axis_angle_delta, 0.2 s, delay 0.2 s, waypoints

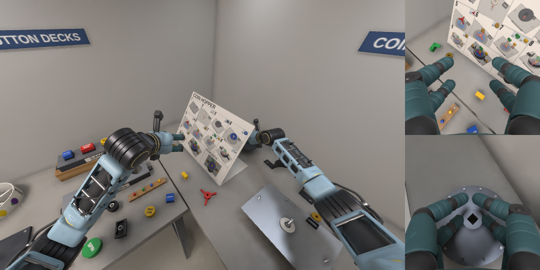R 725 -327 57, 76 10 -64, 13 -99 0, 4, tips 19 -13 128, 19 7 127, -19 20 131, -19 -20 131. L 538 59 239, 77 -28 -58, -34 -94 0, 49, tips 19 33 131, 19 -32 131, -19 -33 131, -19 34 131. Base. Camera 142 -10 574, 77 -8 -63, -11 -99 0

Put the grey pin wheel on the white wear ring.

right position: -10.1 0.6 3.2; rotation: 0.01 0.01 1.00 14.4; gripper: 0.4; thumb: 0.0 0.0 0.0; index: 0.0 -0.1 0.0; middle: 0.0 -1.4 -0.5; ring: 0.0 1.4 -0.5
left position: -0.2 0.0 0.1; rotation: -0.84 -0.50 0.20 0.4; gripper: 5.0; thumb: 0.0 0.0 0.0; index: 0.0 0.0 0.0; middle: 0.0 0.0 0.0; ring: 0.0 0.0 0.0
base: 0.0 0.0 0.0
